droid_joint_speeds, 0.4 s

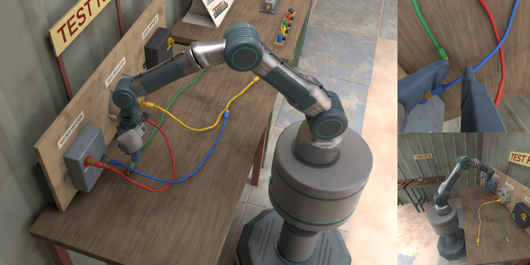R joints -23 40 80 13 61 -36, 595 294 108, -9 17 -98, -79 58 17, 29. Torso joints 130. Base. Camera 58 1132 1259, 24 -64 -73, -94 -34 0

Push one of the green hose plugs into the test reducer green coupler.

[0.07, 0.22, -0.26, -0.08, 0.21, -1.06, 0.68, 0.000, 0.000, 0.000, 0.000]
